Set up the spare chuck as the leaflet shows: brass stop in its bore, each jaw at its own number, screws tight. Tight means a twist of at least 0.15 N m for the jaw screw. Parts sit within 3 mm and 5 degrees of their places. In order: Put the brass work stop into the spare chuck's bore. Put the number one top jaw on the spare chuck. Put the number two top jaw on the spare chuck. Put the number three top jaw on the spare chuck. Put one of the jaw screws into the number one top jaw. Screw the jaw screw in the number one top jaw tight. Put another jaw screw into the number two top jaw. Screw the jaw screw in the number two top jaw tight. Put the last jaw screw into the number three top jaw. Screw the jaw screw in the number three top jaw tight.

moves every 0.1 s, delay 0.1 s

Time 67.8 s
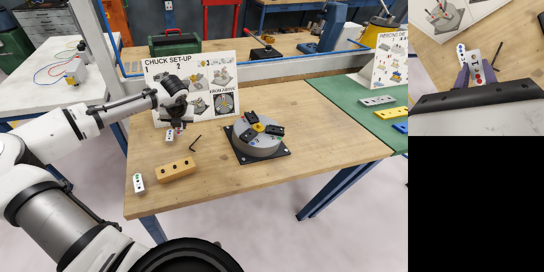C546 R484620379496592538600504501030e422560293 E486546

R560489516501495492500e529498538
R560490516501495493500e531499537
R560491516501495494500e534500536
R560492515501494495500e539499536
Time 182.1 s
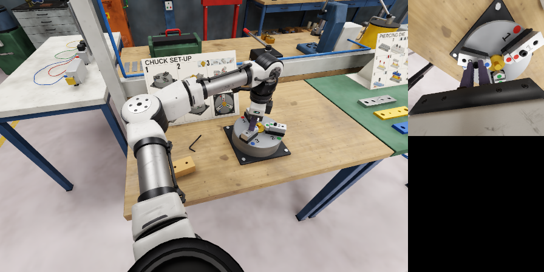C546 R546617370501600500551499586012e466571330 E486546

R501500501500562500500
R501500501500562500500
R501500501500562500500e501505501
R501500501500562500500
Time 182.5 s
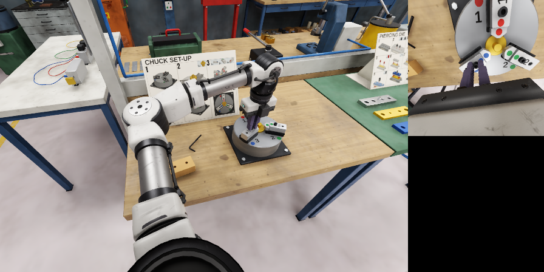C546 R546617370501600500599499513012e466572330 E486546

R501500501500562500500e500502500
R501500501500562500500
R501500501500562500500e500502500
R501500501500562500500
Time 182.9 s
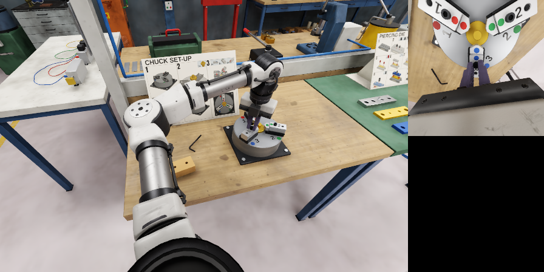C546 R546617370501600500572500431012e466574330 E486546

R501500501500562500500e500502500
R501500501500561500500
R501500501500561499500e500501500
R501500501500562499500
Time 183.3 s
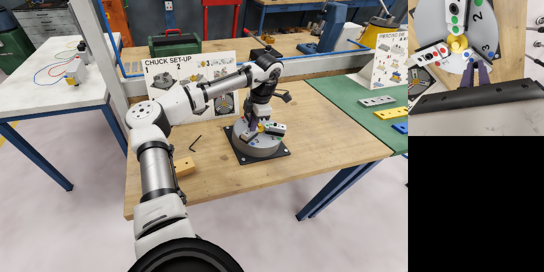C546 R546617370500600500491500400012e467574331 E486546

R501500501500562500500e500502500
R501501501500562500500
R501501501500562499500e500499500
R501501501500562499500
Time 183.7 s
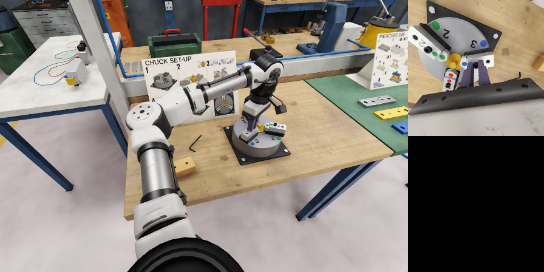C546 R546617371501600500416501445012e467575331 E486546

R501501501500562500500
R501501501500562500500e500502500
R501501501500562499500
R501501501500558499510e500500500
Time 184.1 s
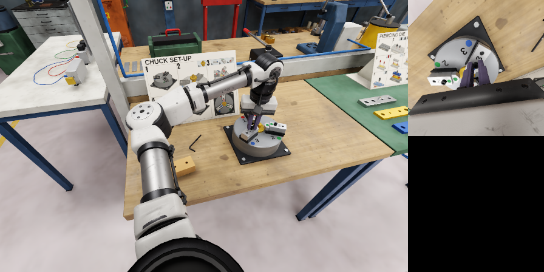C546 R546617371501600500405500531012e467576331 E486546

R501501501500537500500
hold
hold
hold
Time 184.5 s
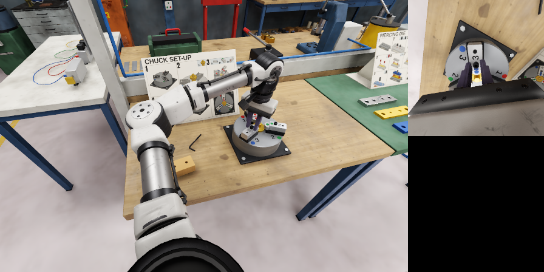C546 R547616371500600500420500560022e467575331 E486546

hold
R500499500500497500500
R500499500500476500500
R500500500500453500500
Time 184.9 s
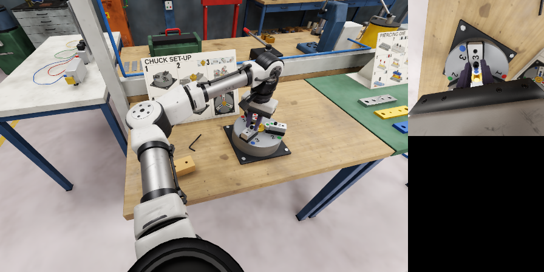C546 R547616371500600500412500548022e467575331 E486546

R500500500500442500500e498497499
R500499500501440500500
R500499500501440500500
R500500500500440500500e500499500
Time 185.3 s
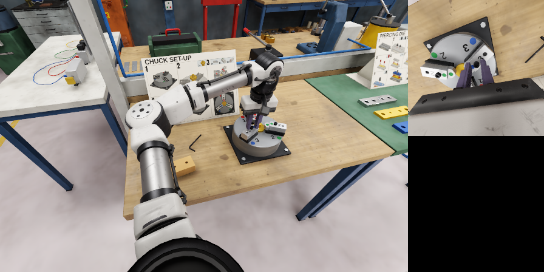C546 R547616371501600501406501465022e467575331 E486546

R500500500500439500500
R500500500500439500500e500498500
R500500500500440500500
R499499501500440500500e498497499
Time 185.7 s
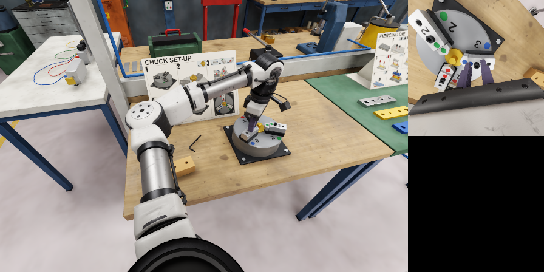C546 R547617371501600500468501405022e467575331 E486546

R500500500500439500500
R500500500500439500500e498496499
R500500500500440500500
R500499500500440500500e499494499
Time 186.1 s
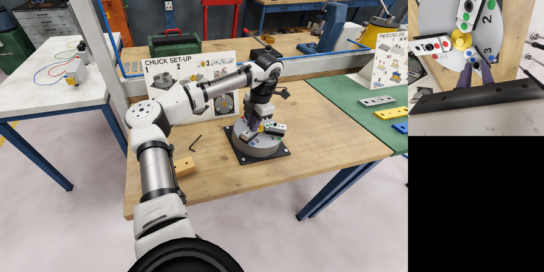C546 R546617371501600500554500416022e466574331 E486546

R500499499500440500500
R500499500500439500500
R500499500500439500500e500497500
R500500500500440500500
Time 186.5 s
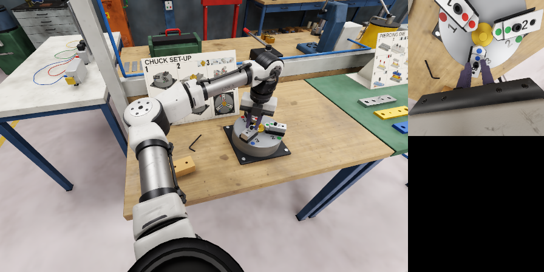C546 R547616371501600500599499489022e466572330 E486546

R500500500500440500500e499494499
R500501500500440500500
R500499500500440500500e499495499
R500499500501440499500
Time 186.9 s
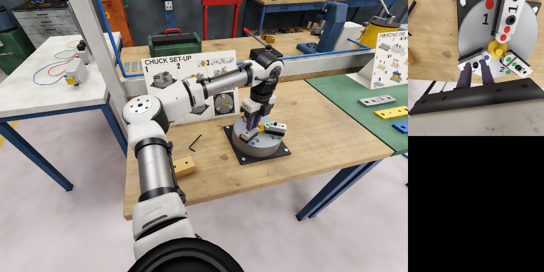C546 R547616371501600500572500569022e466570330 E486546

R500499500501439500500e499494499
R500500500500443500479
R500500500500460500500
R500500500500480500500
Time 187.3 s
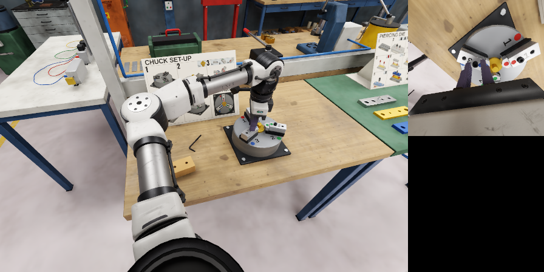C546 R546616371501600501503499600022e466569330 E486546

R500500500500493500500
hold
hold
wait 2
R500500501500525500500e499497499
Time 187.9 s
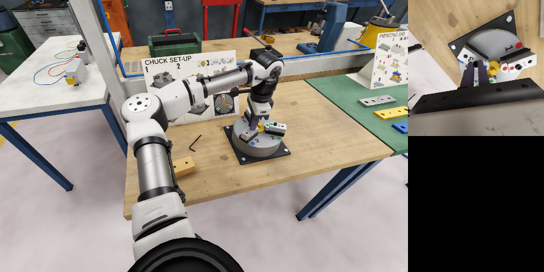C546 R547616370500600500497500600011e466569330 E486546

R500500501500550500500
R500500501500561500500
R500500501500562500500e501504501
R500500502500562500500
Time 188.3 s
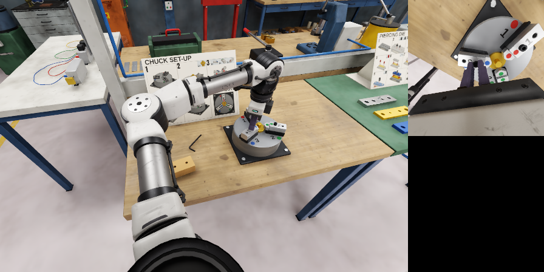C546 R547616370501600500569499573011e466570330 E486546

R500500502500562500500e501504501
R500500502500562500500
R500500502500562500500e500502500
R501500502500562500500
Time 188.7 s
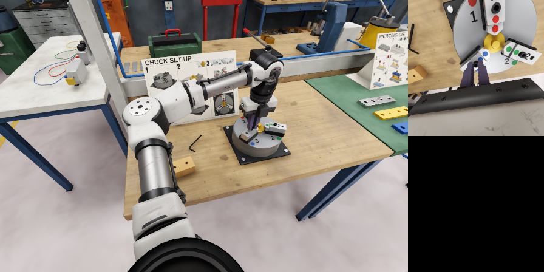C546 R546617370501600500600499503011e466572330 E486546

R501500502500562500500e500503500
R501500502501562499500
R501500502501563499500e499502500
R501500502500563499500
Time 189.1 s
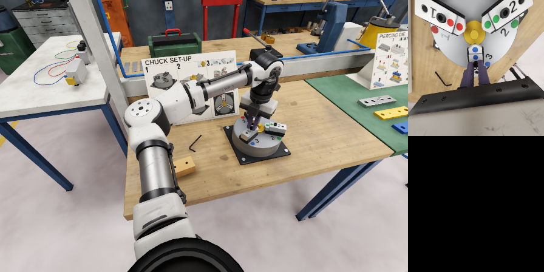C546 R546617370501600500565500424011e466574331 E486546

R501500501500562500500e501500500
R501500501500562500500
R501500501500562499500e500501500
R501500501500562499500
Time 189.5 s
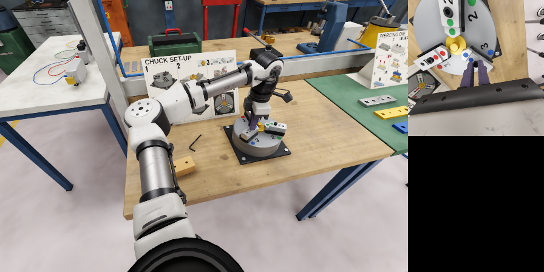C546 R546616370500600500480500402011e467573331 E486546

R501500501500562499500
R501500501500563500500e500502500
R501500500500563499500
R501500500500562499500e500500500
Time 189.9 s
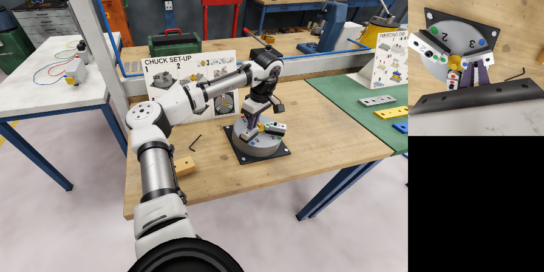C546 R546617371500600500406500465011e467575331 E486546

R501500500500562500500
R501500500500562500500e500501500
R501500500500557499510
R501500500500536500500
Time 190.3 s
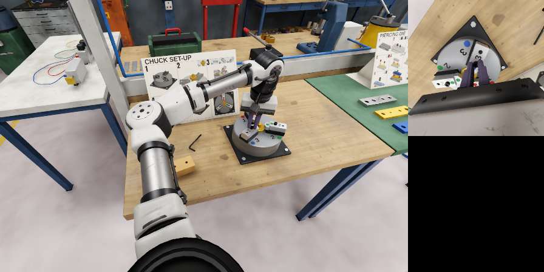C546 R546617371501600500414500550011e467576331 E486546

R500500500500514500500
hold
hold
hold
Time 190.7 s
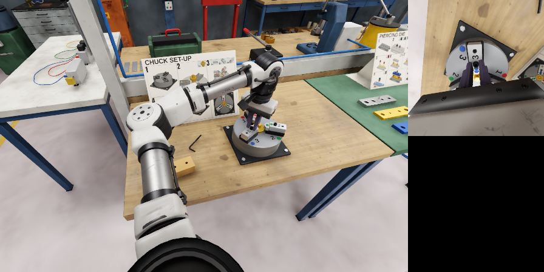C546 R547617371501600501421500561021e467576331 E486546

R500500500500495500500
R500500500500475500500e500498500
R500500500500453500500
R500500500500442500500e498497499
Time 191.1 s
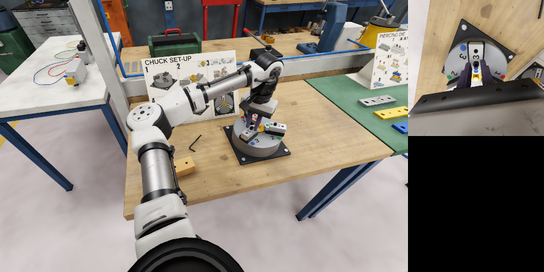C546 R547617371501600500408500540021e467576331 E486546

R500500500500440500500
R500500501500439500500e500498500
R500500501500439500500
R500500500500440500500e498497499
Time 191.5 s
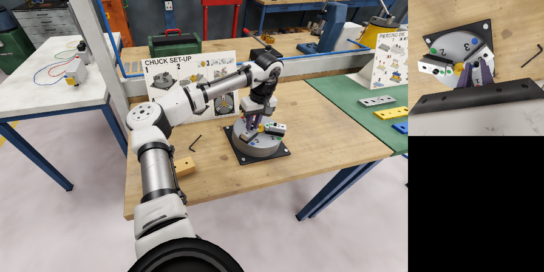C546 R547617371501600500417501444021e467576331 E486546

R500500500500440500500
R500499500500440500500e498497499
R500500500500440500500
R500500500500439500500e501495500
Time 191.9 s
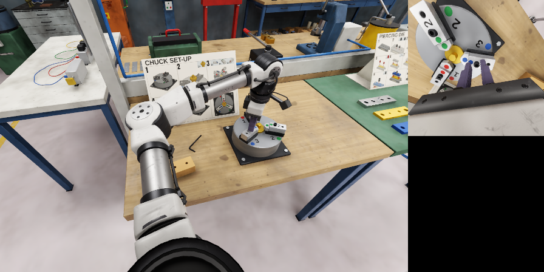C546 R547617371501600500490501400021e466575331 E486546

R500500500500439500500
R500499500500440500500
R500499500500440500500e500496500
R500501500500440500500
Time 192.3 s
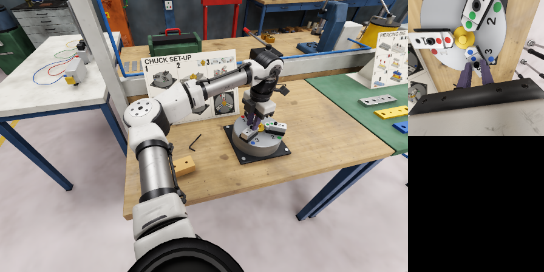C546 R547616371501600500571500430021e466573330 E486546

R500500500500439500500e500496500
R500500500500439500500
R500499500500440500500e499495499
R500500500500440500500
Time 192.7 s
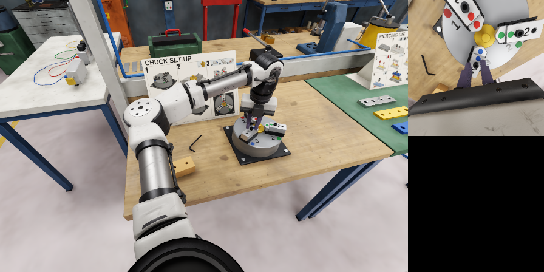C546 R547617371501600501600499500021e466572330 E486546

R500500500500440500500e499495499
R500500500500440499500
R500500500500439499500e498496499
R500500500500439500500
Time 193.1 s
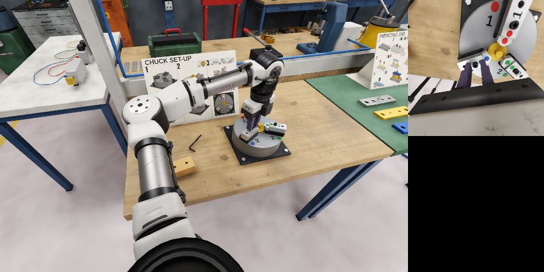C546 R547617371501600500554499584021e466570330 E486546

R500499500500443500479e499495499
R500500500500461500500
R500500500500480500500
R500500500500493500500
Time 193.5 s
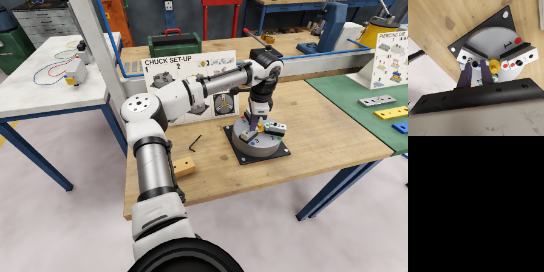C546 R546616371501600500500500600021e466569330 E486546

R500500500500498500500
hold
hold
hold
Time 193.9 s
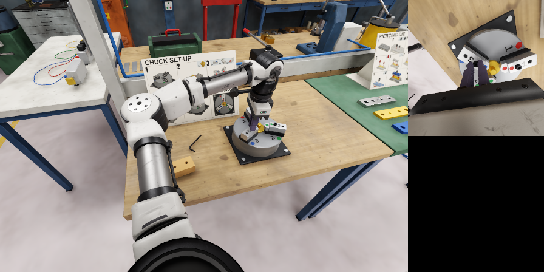C546 R547616370501600500496500600011e466569330 E486546

hold
R500500501501525500500e500500500
R500500501500550500500
R500500501500561500500e500502500
R500500502500562500500
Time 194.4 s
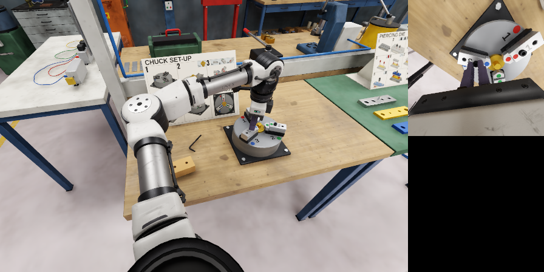C546 R547616370501600500550500586011e466569330 E486546

R500500502500562500500
R500500502501562500500e499503500
R500500502501563500500
R500500502500563500500
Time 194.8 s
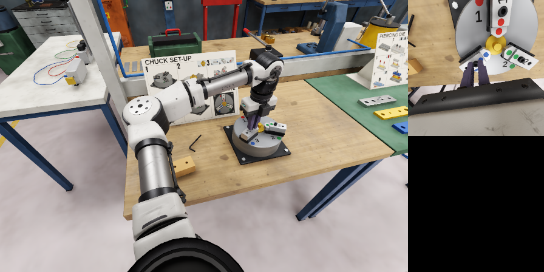C546 R546616370500600500600500503011e466571330 E486546

R500500502500562499500e499504500
R501500502500562499500
R501500502501562500500e500501500
R501500502501562500500
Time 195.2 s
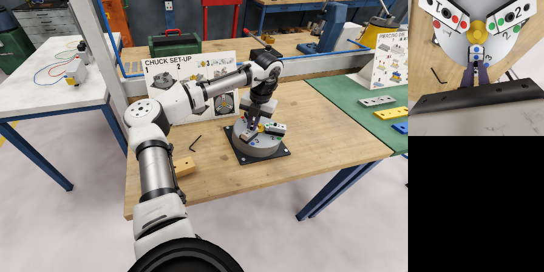C546 R546617370500600500573500431011e466573331 E486546

R501501502501562499500e500501500
R501501502500563499500
R502501501500563500500
R502501501500562500500e500501500
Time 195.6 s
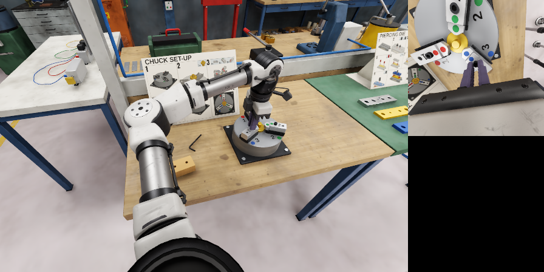C546 R546616370500600500491500400011e467574331 E486546

R502501501500562499500
R502501501500563499500
R502501501500563499500e500503500
R502501500500562499500
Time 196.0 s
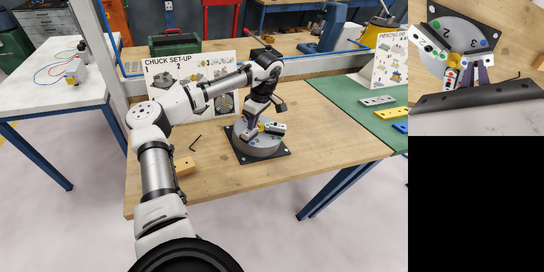C546 R546616371500600500417500445011e467575331 E486546

R501501500500562499500e499502500
R501501500500563500500
R501501500499563500500e500501500
R501501500499558500511
